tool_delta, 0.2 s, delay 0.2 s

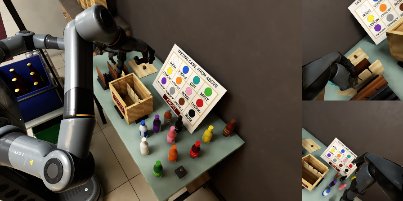R -60 439 525, 0 100 0, 83 0 56, 96, tips 17 -13 122, 29 106 123, 6 107 125, -13 40 67. L -220 781 967, 0 100 1, -88 0 -48, 13, tips 17 -32 123, 25 -62 125, 6 -62 125, -13 -40 67. Base. Camera 911, 0 77 64, 100 1 0

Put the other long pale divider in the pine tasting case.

R500500500t500500500r500500500 L503501522500500499489t500496500i500507500m500507500r500500499 B500500500
